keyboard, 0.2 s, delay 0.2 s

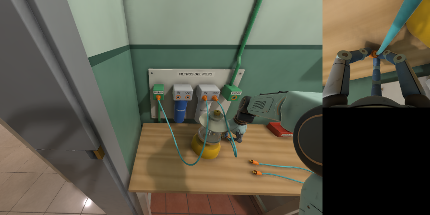R 382 498 420, 0 98 18, -64 -13 76, 11, tips 0 -20 145, 5 7 145, -9 7 147. Base. Camera 523, 0 57 82, 100 0 0

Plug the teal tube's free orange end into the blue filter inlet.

> r44 s6 x11 middle 2 -4 -1
